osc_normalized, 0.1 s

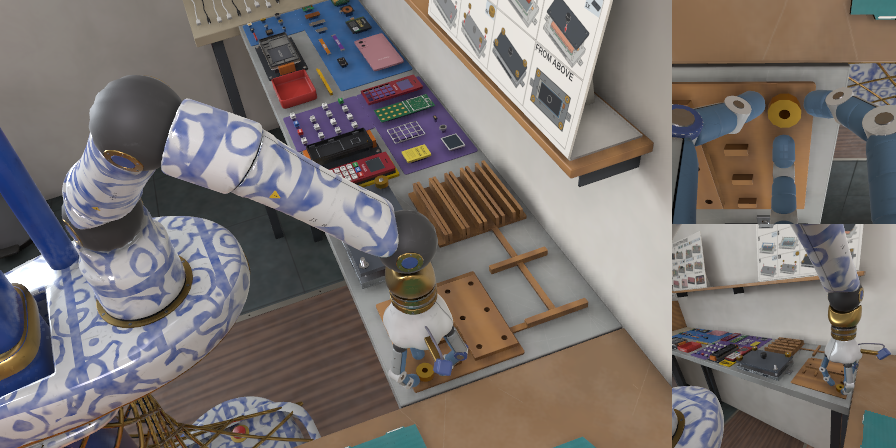R 396 -319 880, 1 -1 -100, -80 60 -1, 33, tips 0 -24 147, 22 12 147, -22 12 147. Base. Camera 189 -840 1695, 18 72 -68, 91 -38 -17

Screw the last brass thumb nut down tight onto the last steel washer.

[0.002, -0.001, -0.020, 0.000, 0.000, 0.000, 0.53, 0.000, 0.000, 0.000, 0.000, 0.000, 0.000, 0.000, 0.000, 0.000, 0.000, 0.000, 0.000]
